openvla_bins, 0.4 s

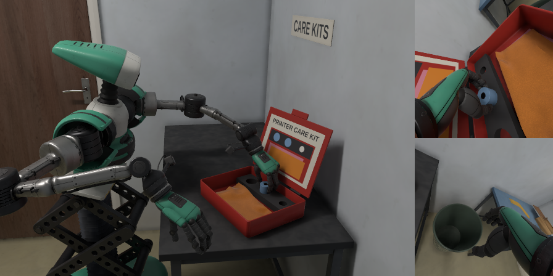R -42 254 864, 8 94 34, 90 7 -42, 70, tips 15 4 125, 21 89 125, 4 90 126, -12 90 122, -28 92 108. L 225 185 1315, 15 87 47, -59 -30 75, 35, tips 14 -16 124, 23 -66 126, 5 -65 125, -10 -43 56, -22 -42 51. Base. Camera 716, 0 -93 -37

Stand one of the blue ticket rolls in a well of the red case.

128 128 128 128 128 128 185 128 128 128 128 128 128 128 128 128 128 128 128 128 128 128 128 129 129 128 128 128 54 127 139 132 129 123 130 129 122 130 128 128 128 128 128 128 128 128 128
